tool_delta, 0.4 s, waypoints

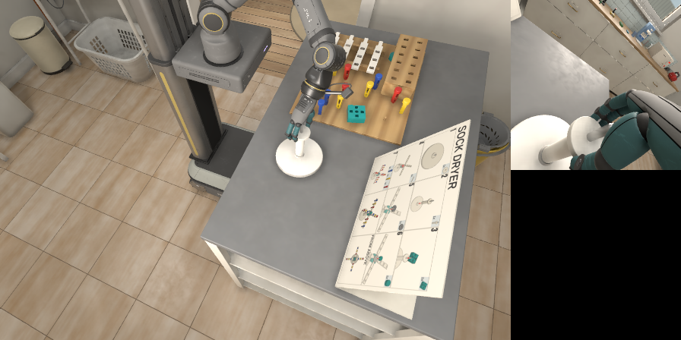R 77 727 534, 1 100 0, -71 0 -70, 45, tips 12 9 105, 18 67 106, 3 66 105. Base. Camera 1717, -6 87 49, 100 7 0

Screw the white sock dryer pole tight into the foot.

R502499499499500559485t500502500i500499500m500499500 B500500500
